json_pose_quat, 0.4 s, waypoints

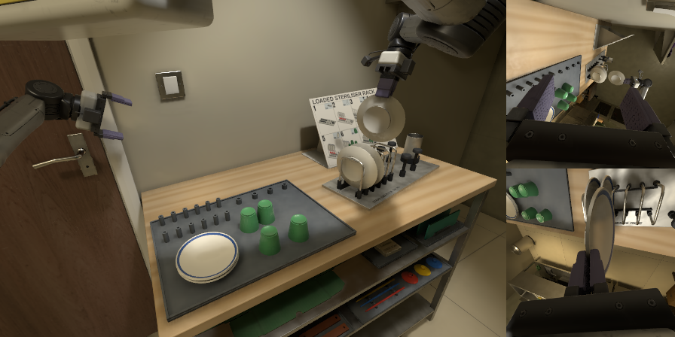R 513 -480 329, -26 23 -94, 74 -57 -35, 4. L 277 248 310, 66 -61 -45, 24 -39 89, 94. Base. Camera -296 -303 474, 86 25 -45, 25 -97 -6
{"right": {"position": [0.513, -0.480, 0.329], "rotation": [0.163, -0.884, -0.433, 0.068], "gripper": 0.004}, "left": {"position": [0.277, 0.248, 0.310], "rotation": [0.468, 0.799, 0.292, 0.239], "gripper": 0.094}, "base": [0.000, 0.000, 0.000]}

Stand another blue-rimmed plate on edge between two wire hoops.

{"right": {"position": [0.530, -0.474, 0.302], "rotation": [0.166, -0.897, -0.404, 0.072], "gripper": 0.000}, "left": {"rotation": [0.466, 0.801, 0.292, 0.238]}}
